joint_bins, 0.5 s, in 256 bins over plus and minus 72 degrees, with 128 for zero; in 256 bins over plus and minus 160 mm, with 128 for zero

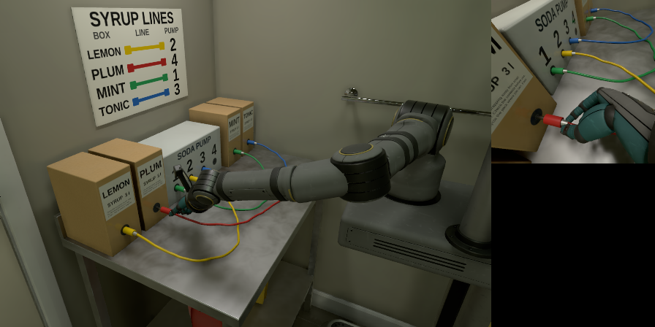R joints -77 93 -72 80 58 35 135, 597 219 50, 77 27 -58, 0 -91 -42, 0, tips 13 32 104, 14 49 105, 5 37 62. Torso joints 591. Base. Camera 105 769 539, 41 -81 -43, -89 -45 0

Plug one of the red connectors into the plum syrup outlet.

138 130 125 115 126 132 131 0 129 135 125 129 120 125 129 128 124 128 128 128 128
